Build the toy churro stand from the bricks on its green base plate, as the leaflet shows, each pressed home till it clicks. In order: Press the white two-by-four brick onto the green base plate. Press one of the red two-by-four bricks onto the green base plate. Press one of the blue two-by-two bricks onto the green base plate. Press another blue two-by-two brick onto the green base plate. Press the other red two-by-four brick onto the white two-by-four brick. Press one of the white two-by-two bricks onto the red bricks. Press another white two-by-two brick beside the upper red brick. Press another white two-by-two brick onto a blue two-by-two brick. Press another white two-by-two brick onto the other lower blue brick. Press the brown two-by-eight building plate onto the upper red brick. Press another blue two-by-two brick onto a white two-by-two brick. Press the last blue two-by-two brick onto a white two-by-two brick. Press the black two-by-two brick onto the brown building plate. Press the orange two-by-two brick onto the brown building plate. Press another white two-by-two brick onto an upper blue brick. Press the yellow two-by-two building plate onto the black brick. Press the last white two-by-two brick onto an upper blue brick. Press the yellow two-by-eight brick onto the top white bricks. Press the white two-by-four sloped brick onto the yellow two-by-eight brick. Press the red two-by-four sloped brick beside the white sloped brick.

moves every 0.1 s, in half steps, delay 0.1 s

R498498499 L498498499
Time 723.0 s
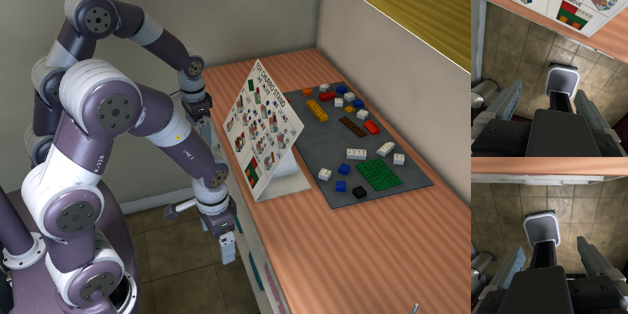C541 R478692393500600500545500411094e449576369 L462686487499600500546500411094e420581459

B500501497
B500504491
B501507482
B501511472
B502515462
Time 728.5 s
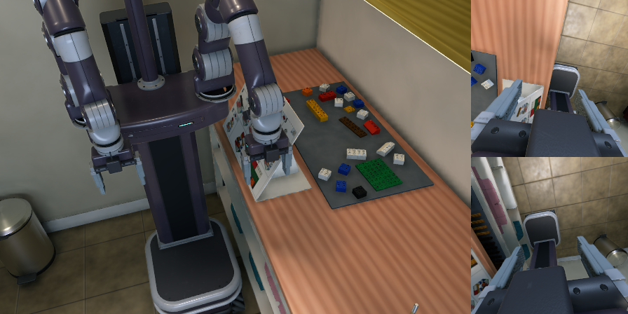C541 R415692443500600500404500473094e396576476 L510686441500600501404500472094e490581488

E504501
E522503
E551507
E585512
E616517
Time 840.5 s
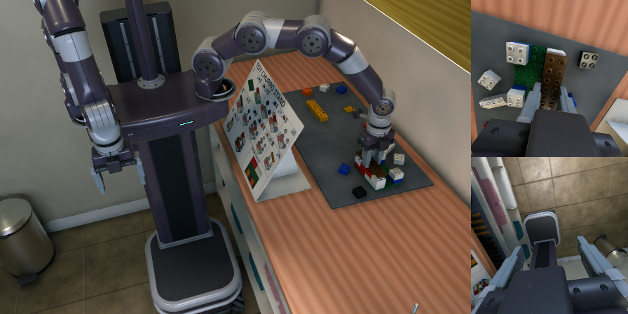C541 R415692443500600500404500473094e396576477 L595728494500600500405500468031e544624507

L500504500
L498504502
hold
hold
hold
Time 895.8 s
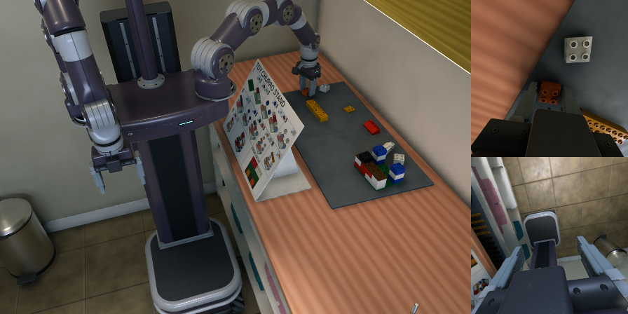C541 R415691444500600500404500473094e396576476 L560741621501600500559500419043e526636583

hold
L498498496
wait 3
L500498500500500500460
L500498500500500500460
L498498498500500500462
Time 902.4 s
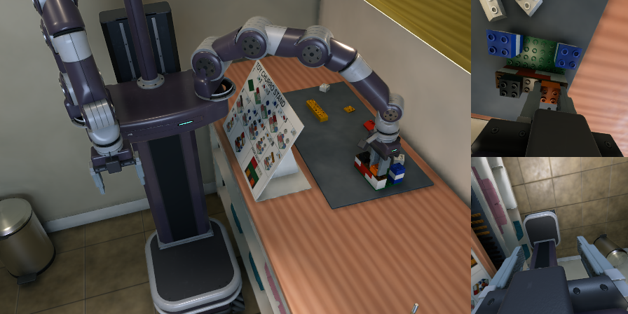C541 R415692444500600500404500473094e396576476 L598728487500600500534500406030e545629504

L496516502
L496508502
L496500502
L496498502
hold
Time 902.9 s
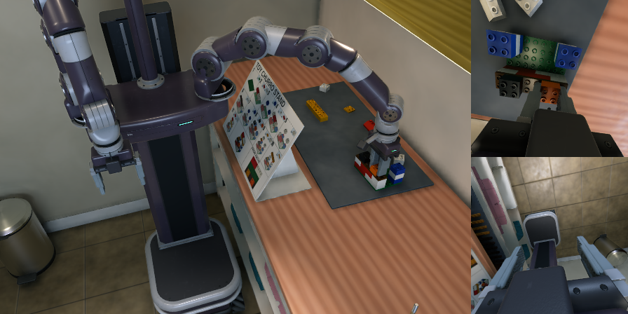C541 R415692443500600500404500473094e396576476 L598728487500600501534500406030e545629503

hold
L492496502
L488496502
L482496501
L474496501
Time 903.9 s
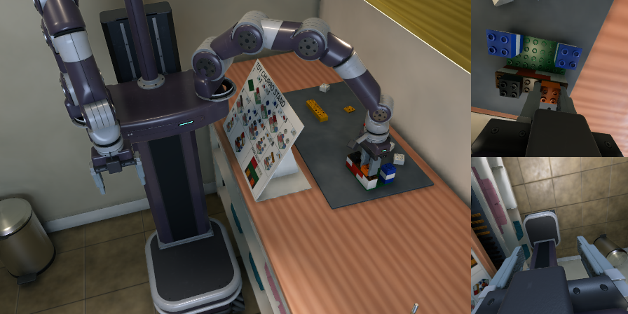C541 R415692443500600500404500473094e396576477 L591728487500600500534500406030e542624503

hold
hold
L498498502498500500513
hold
hold
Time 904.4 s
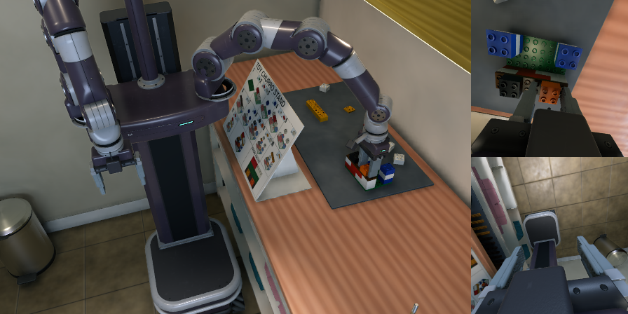C541 R415692443500600500404500473094e396576477 L590728487500600500534500406043e542623503

hold
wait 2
L496474500
L500452504
L521448517502512496500
L543460534502524494500
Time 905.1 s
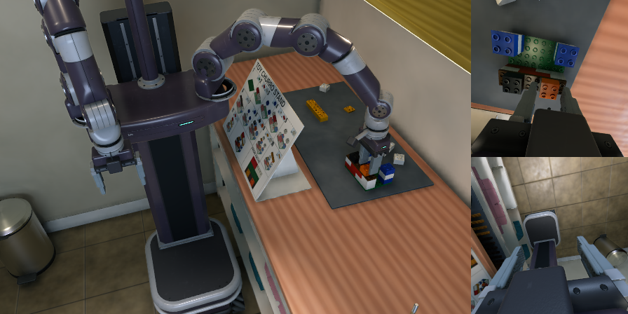C541 R415692443500600500404500473094e396576477 L591724487500600499534499406043e541620504

L558478544500530492500
L562490548500532490500
L564498547502534488500
L562502548502534488500
L562512546500534488500
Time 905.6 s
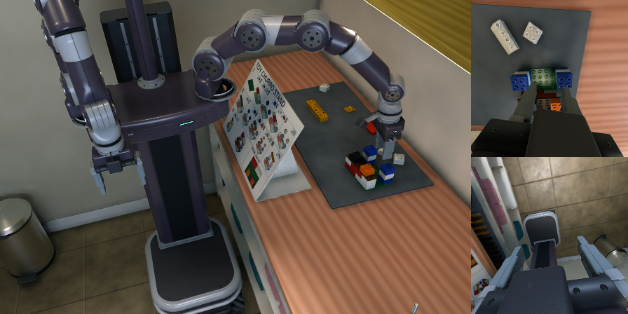C541 R415692443500600500404500473094e396576477 L605718498507600499508499400043e545622511

L562526546500532488500
L560546546502530488500
L554558542502530490500
L539554530500522492500
L525540519500514494500
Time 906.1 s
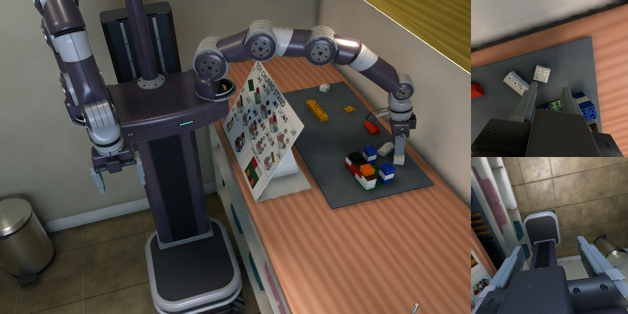C541 R415692443500600500404500473094e396576477 L621727509515599496479499402043e551638518

L510520508
hold
hold
L498498502500500498500
hold
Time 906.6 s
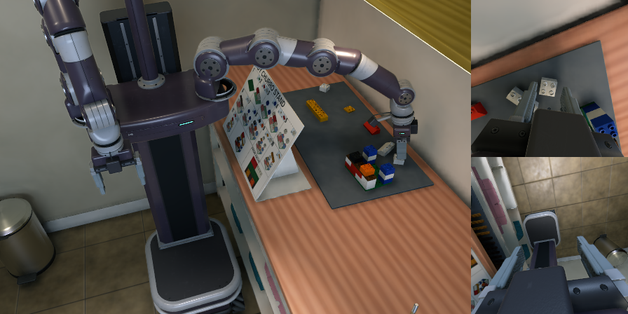C541 R415692443500600500404500473094e396576476 L624733511517598495473500404043e552646520

hold
L496512502
L496524502
L498532502
L500528502
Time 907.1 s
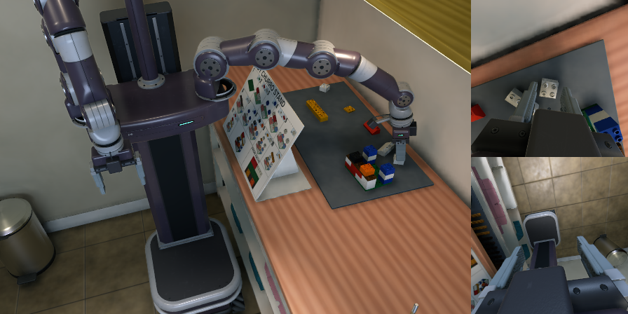C541 R415692443500600500404500473094e396576476 L624736512517598495473500404043e552648520

L498518502
hold
hold
hold
L496498500
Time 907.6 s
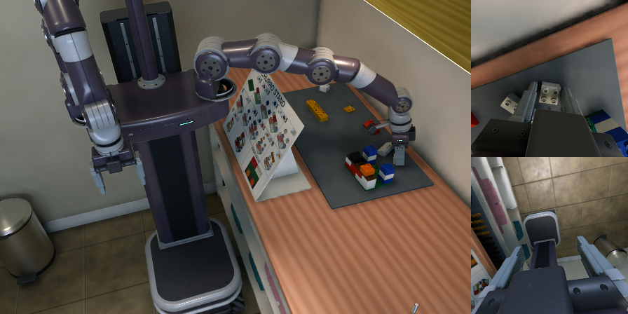C541 R415692443500600500404500473094e396576476 L625740512517598495473500404043e552653520

L496498500500500500460
L498498500500500500460
L498498502500500500469
hold
hold
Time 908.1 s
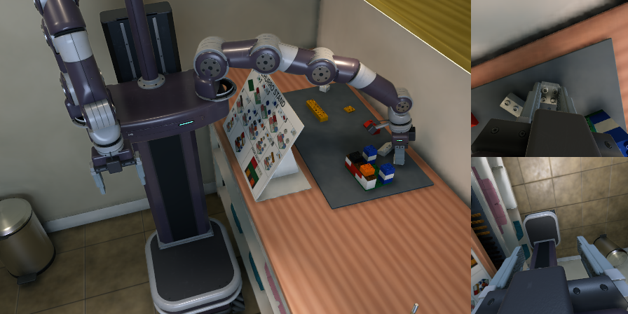C541 R415692443500600500404500473094e396576476 L625741512517598495473500404030e552653520

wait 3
L498472500
L496446498
L486430489500490500500
L475432475500480500500
L469436465500472502500
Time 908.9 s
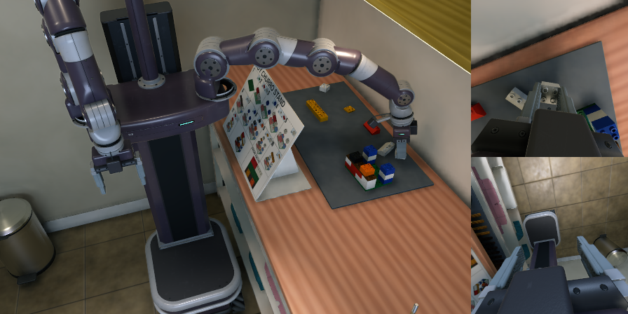C541 R415692443500600500404500473094e396576476 L624732511518598495475500403030e552644519

L466444459500468502500
L464452457500468502500
L464458455498468502500
L464472457498466502500
L464484457500466502500
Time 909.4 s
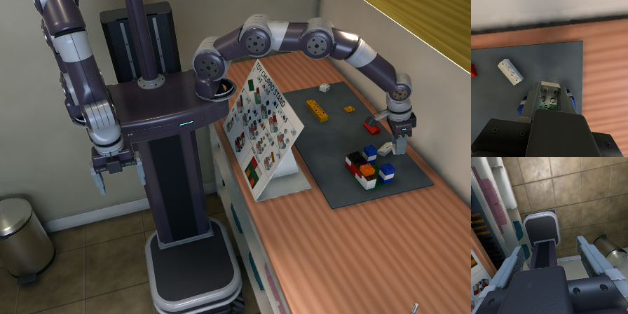C541 R415692443500600500404500473094e396576476 L617720502518598500499500400030e547627512

L464496459500468502500
L466502461500470502500
L473506469498476500500
L479510479498484500500
L490506490500492500500
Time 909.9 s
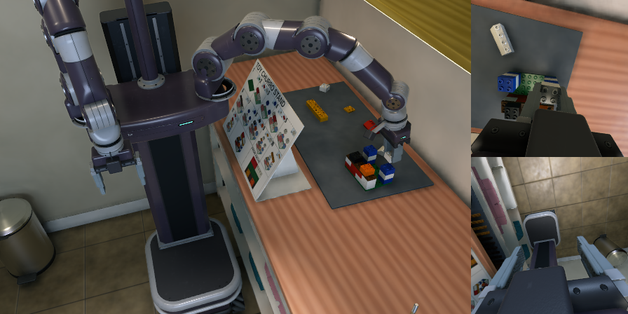C541 R415692443500600500404500473094e396576477 L608718490516598505529500404030e543623504

L494502498500496500500
hold
hold
L498508502
L496518502500498500500
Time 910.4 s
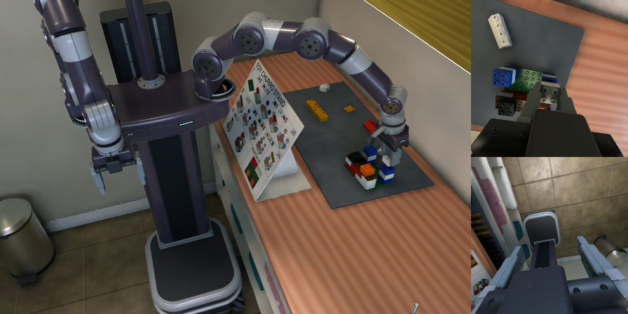C541 R415692443500600500404500473094e396576477 L607719489516599506533500406030e543623503

L496518502
L498508502
L498502502
hold
hold
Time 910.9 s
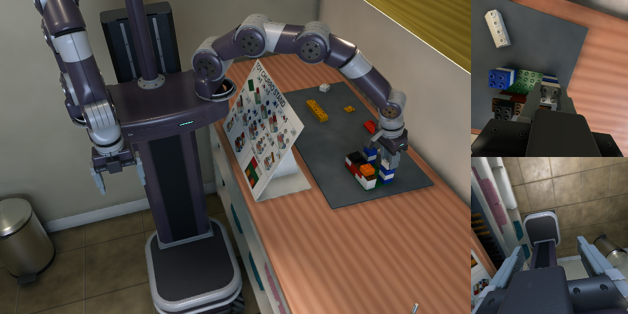C541 R415692443500600500404500473094e396576477 L607723489516599506534500406030e544626503

hold
L498500502
L498502502
L498506500
L498510500
L498516502
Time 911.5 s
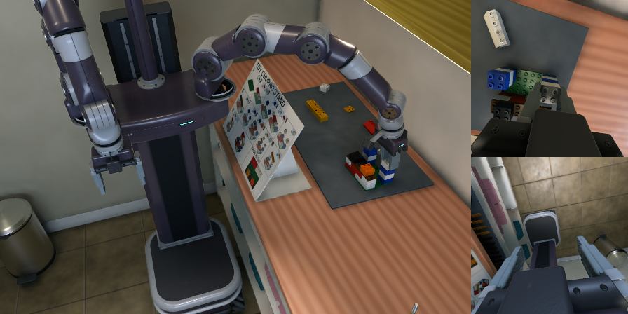C541 R415692443500600500404500473094e396576477 L607724489516598506534500406030e544627503

L498522502
L498524502
hold
hold
L498512502
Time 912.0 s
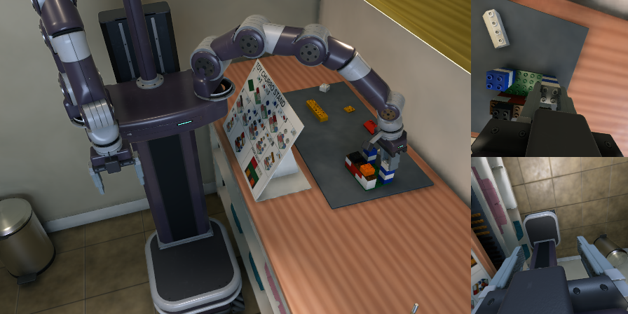C541 R414692444500600500404500473094e396576476 L607725489517598506534500406030e544628503

L498502502
L498500502
hold
hold
hold
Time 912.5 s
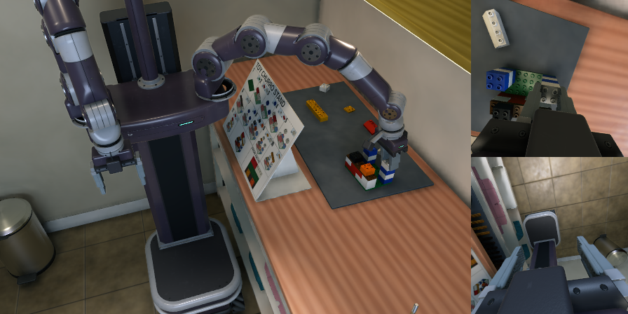C541 R415692443500600500404500473094e396576477 L607724489516599506534500406030e544627503

L498496502
hold
hold
hold
L496496500500500500510
L496496500500500500506
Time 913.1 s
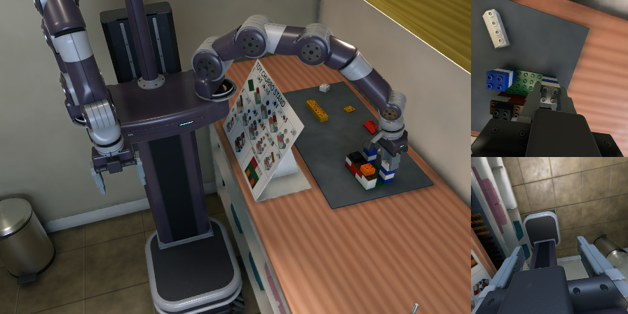C541 R415692443500600500404500473094e396576477 L607724489516599506534500406030e544627503

hold
hold
hold
hold
hold
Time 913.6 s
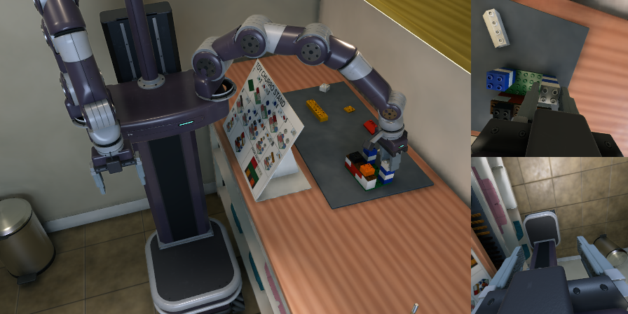C541 R415692443500600500404500473094e396576477 L607724489516599506534500406036e544627503

hold
L498476502500502500507
L496454508
L494450538500498500500
L491466572498496502500
L490484596498494504500
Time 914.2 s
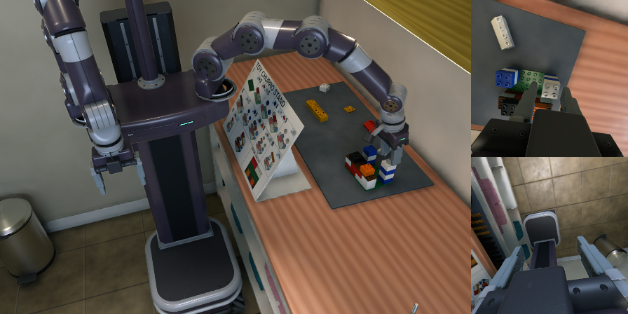C541 R415692443500600500404500473094e396576477 L607718492516599506534500406043e543621505

L490496606498494506500
L488504607498494506500
L488510607498496506500
L488514605498496504500
L488514607500494504500
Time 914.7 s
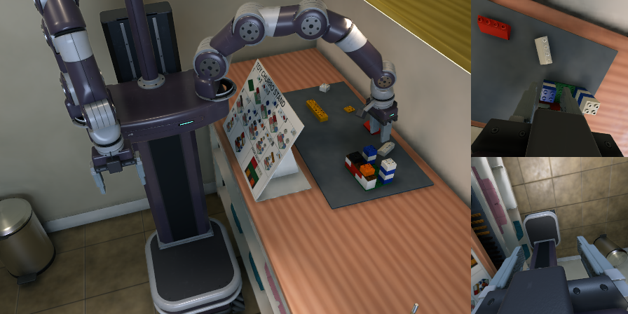C541 R415692443500600500404500473094e396576476 L605717518511599504538499408043e543617520

L488514605500494504500
L488516605500494506500
L488518605498494504500
L490518604498494504500
L490520602500496504500
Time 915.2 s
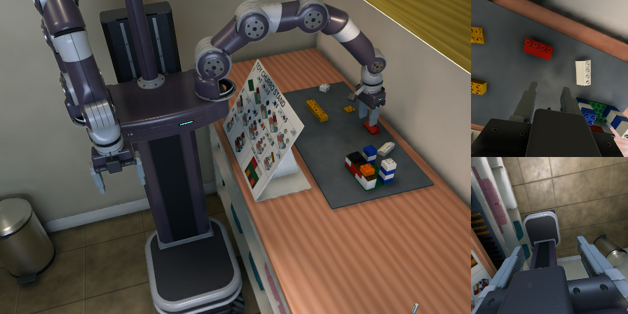C541 R415692444500600500404500473094e396576476 L602722545507600502543499410043e545620536

L490520602500496504500
L490522602498494504500
L490522602498494504500
L488524601500494504500
L490526594500496504500
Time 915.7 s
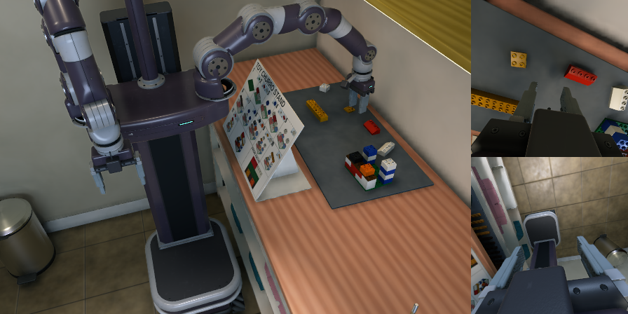C541 R415692444500600500404500473094e396576476 L599728572502600500547499412043e545629552

L491526572500496502500
L494522546
L497510522
L500500506502500500500
hold
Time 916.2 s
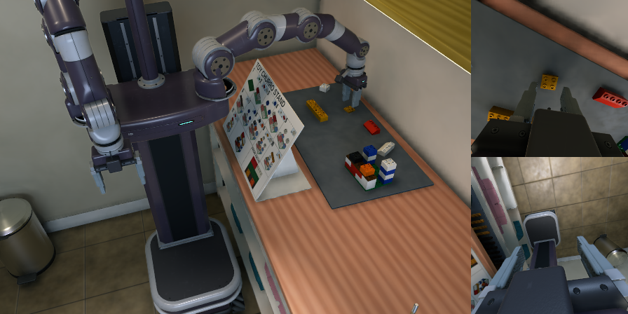C541 R415691444500600500404500473094e396576477 L597734588500600499549499413043e544640562

L498498498
hold
hold
L498512500
L500526500
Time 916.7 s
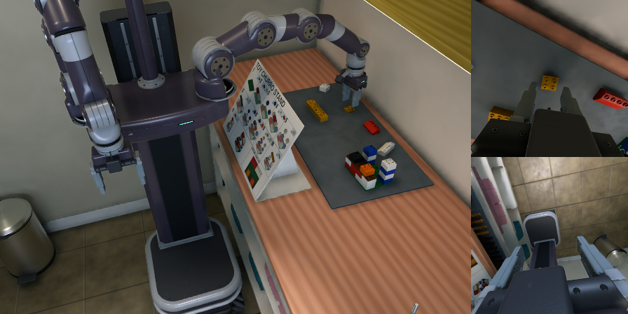C541 R415691444500600500404500473094e396576476 L598734589500600500549500413043e544640562

L500538500
L498538498
L498524498
hold
L498498500
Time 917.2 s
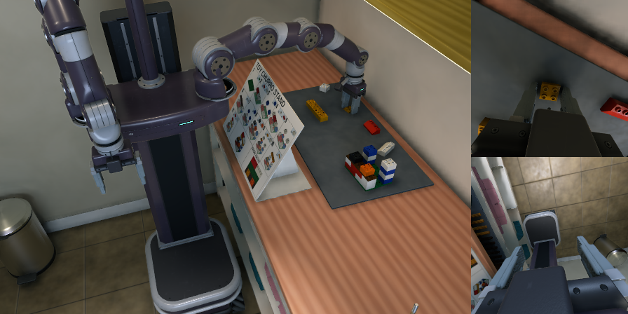C541 R415691444500600500404500473094e396576477 L598742589500600500549500413043e545648562

hold
L498498500500500500460
L498498498500500500460
L498498498500500500468
hold
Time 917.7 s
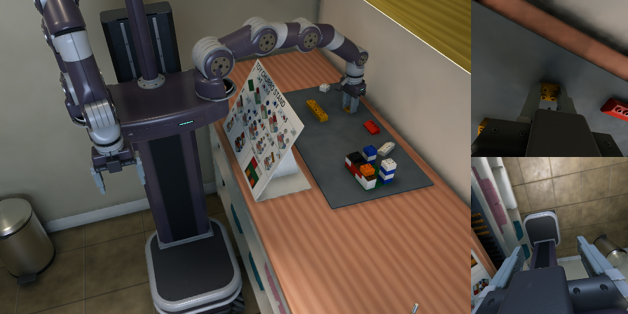C541 R415691444500600500404500473094e396576476 L598742589500600500549500413031e545648562

hold
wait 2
L498472500
L498448494500502500500
L493438468
L487448438500504500500
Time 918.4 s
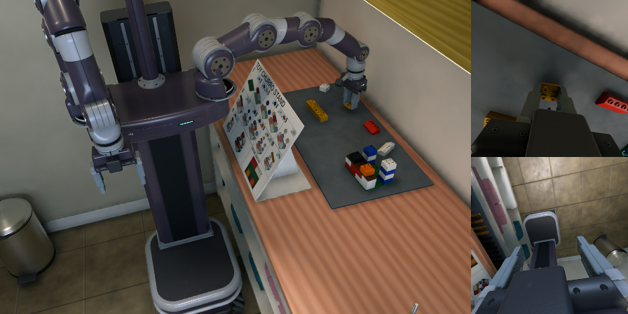C541 R415691444500600500404500473094e396576476 L598736588500600500549500413031e545643562

L485456417500504502500
L482464403498506502500
L482470397498506502500
L482474397498506502500
L482474397498506502500
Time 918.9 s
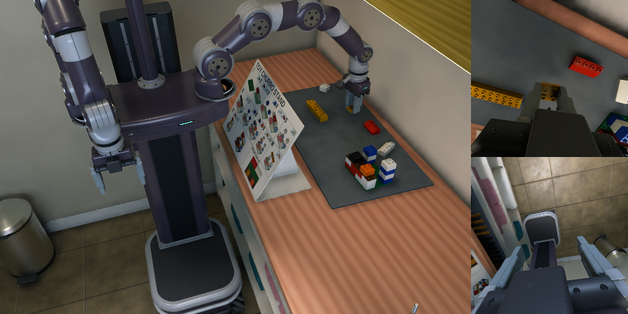C541 R415692444500600500404500473094e396576476 L594726565500600500545500411031e544625550

L482476397498506500500
L480478395
L482480395498504500500
L482480397498506502500
L482480397498506502500
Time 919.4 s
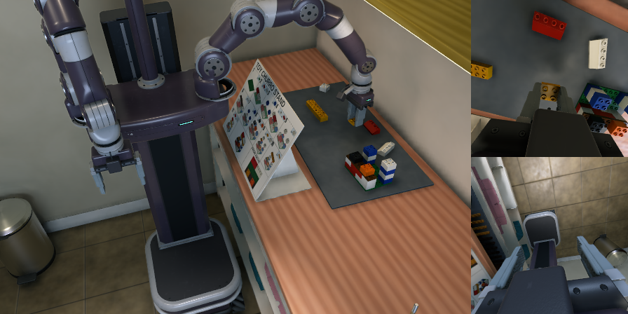C541 R415692444500600500404500473094e396576477 L590721538500600500541500409031e541615535

L482482397500506500500
L482484395500506500500
L482488397498506502500
L482490403498506502500
L487498422498504500500
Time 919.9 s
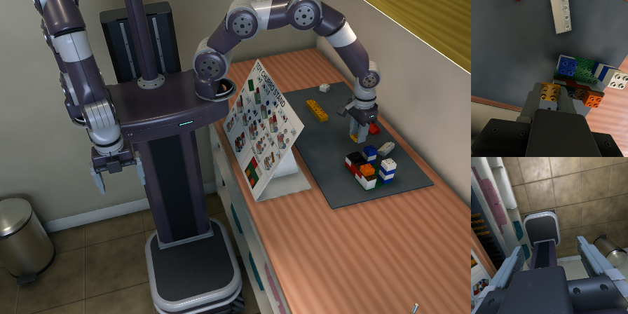C541 R415692443500600500404500473094e396576477 L586717512499600501536501407031e539610519

L490504446498504500500
L493504474
hold
hold
hold
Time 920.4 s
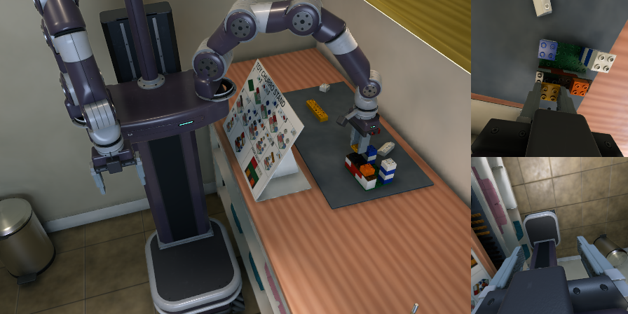C541 R415692443500600500404500473094e396576477 L585718502499600500534500406031e538611513

L498496500
L498500500
L498514498
L496528498
L496524500
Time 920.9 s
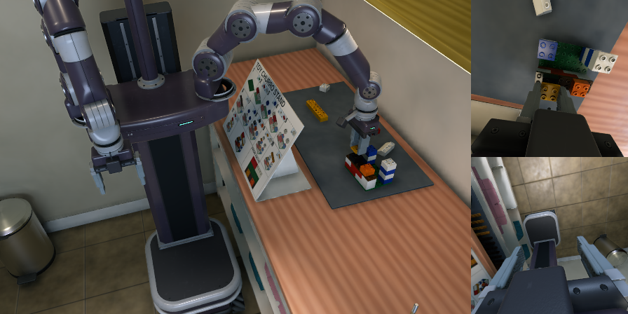C541 R415692443500600500404500473094e396576477 L585720502499600500534500406031e538611512

L498512500
L498502502
hold
hold
hold
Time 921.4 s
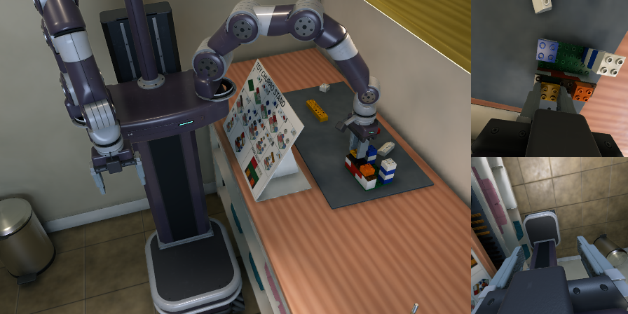C541 R415692443500600500404500473094e396576476 L585723502499600500534500406031e539614512

L498502500
L498508500
L498512500
L498512500
L498518500
L498520500
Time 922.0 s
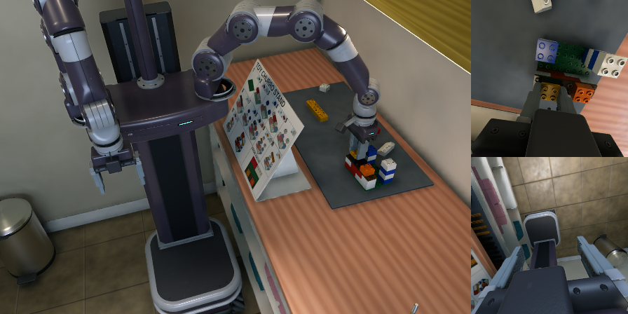C541 R415692444500600500404500473094e396576476 L585724502499600500534500406031e540615512

hold
L498516500498500502500
L498510500
L496502500
L496500500
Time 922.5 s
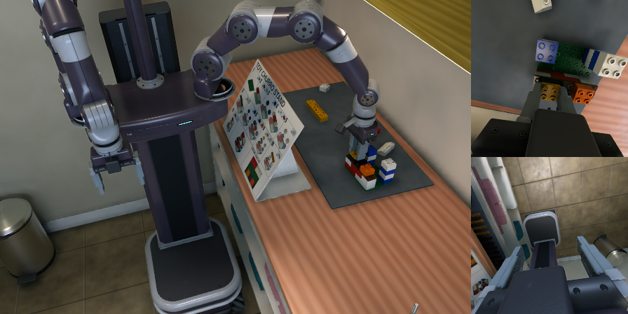C541 R414692444500600500404500473094e396576476 L585725502500600500534500406031e540616512

hold
hold
L496496500500500500500
hold
hold
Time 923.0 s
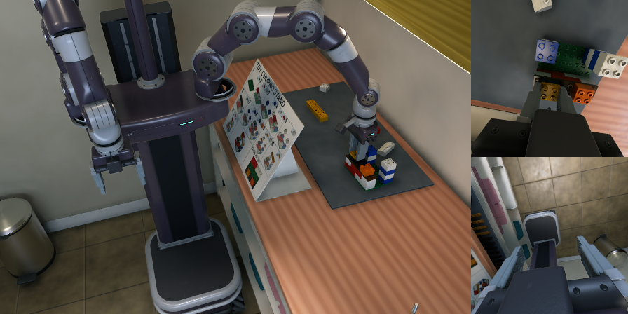C541 R415692443500600500404500473094e396576477 L585725502499600500534501406031e540615512

L498498502
L498498502500500500510
L498498500500500500506
L498498500
hold
